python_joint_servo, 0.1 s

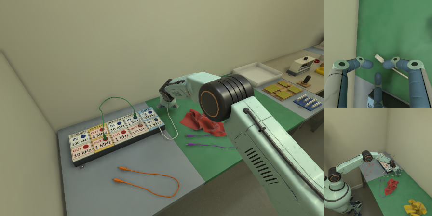R joints 29 58 60 -28 24 -131, 635 -437 45, 34 -47 -81, -48 65 -58, 26, tips 0 -21 133, 18 10 133, -18 11 133. Torso joints 273. Base. Camera 232 195 671, 43 -62 -66, -81 -58 1
arm.servo_j([0.504, 1.018, 1.055, -0.492, 0.426, -2.288])
arm.gripper.move(0.026)
arm.move_thumb(0.000, -0.021, 0.133)
arm.move_index(0.018, 0.010, 0.133)
arm.move_middle(-0.018, 0.011, 0.133)
torso.move(0.273)
base.move(0.000, 0.000, 0.000)

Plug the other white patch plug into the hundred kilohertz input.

arm.servo_j([0.514, 1.070, 0.997, -0.430, 0.409, -2.388])
